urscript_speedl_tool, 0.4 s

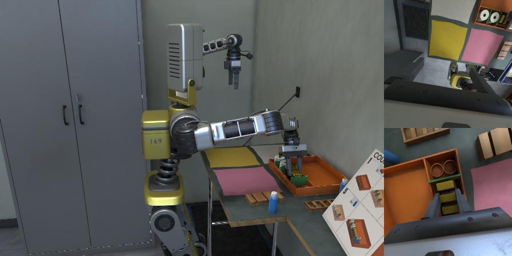R 436 619 1251, 6 93 -37, -99 1 -14, 36. L 198 287 1556, 0 100 0, 9 0 -100, 110. Base. Camera 674, 0 31 95, 100 1 0

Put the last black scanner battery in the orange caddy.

speedl(in_tool([0.000, 0.000, 0.000, 0.00, 0.00, 0.00]), a=5) # right
rq_move(138) # right
speedl(in_tool([0.000, 0.000, 0.000, 0.00, 0.00, 0.00]), a=5) # left
rq_move(0) # left
set_base([0.000, 0.000, 0.000])
